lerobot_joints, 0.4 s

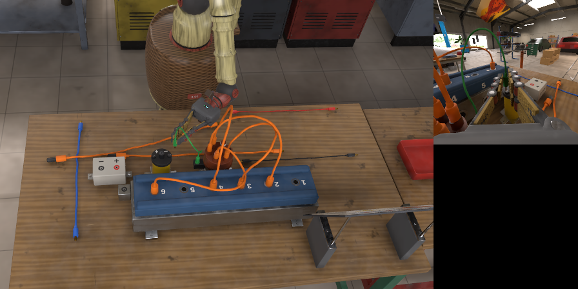R joints -10 -17 96 74 -118 74 -24, 596 -139 1001, 66 -75 -5, -75 -66 2, 12. Torso joints 220. Base. Camera 1589 -351 2262, -59 21 -78, 20 97 11
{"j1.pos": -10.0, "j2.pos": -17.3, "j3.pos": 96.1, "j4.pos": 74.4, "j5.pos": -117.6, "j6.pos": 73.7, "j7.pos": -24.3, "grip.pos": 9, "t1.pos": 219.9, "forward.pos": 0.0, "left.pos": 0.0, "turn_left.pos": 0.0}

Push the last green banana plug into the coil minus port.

{"j1.pos": -7.2, "j2.pos": -13.1, "j3.pos": 96.4, "j4.pos": 71.0, "j5.pos": -121.7, "j6.pos": 74.0, "j7.pos": -22.1, "grip.pos": 0, "t1.pos": 220.0, "forward.pos": -0.2, "left.pos": 0.1, "turn_left.pos": 0.0}
